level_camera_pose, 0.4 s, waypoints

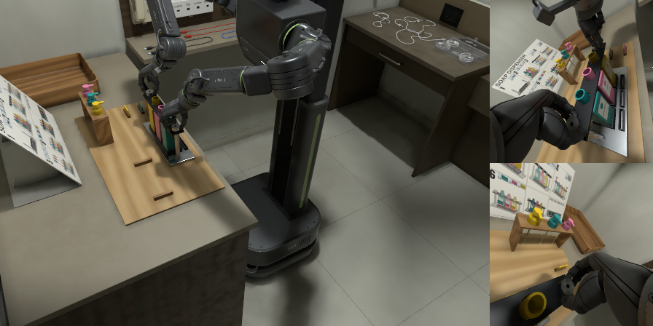R -292 746 1199, 1 100 0, -89 1 45, 19, tips 9 23 104, 20 56 106, 5 54 105, -8 33 50, -18 33 44. L -180 748 1003, 1 100 0, 98 -1 -20, 19, tips 17 -24 104, 20 -56 105, 5 -55 105, -8 -34 49, -18 -33 44. Base. Camera 1698, 3 66 75, 100 -4 0
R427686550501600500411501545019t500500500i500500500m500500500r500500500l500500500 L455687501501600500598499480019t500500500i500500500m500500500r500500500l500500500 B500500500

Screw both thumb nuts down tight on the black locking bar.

R427686549500600500425500566006t506501501i499496499m500501500r500502501l500500501 L455687500500600500588500453003t491485495i499508498m500508497r500499499l500498498
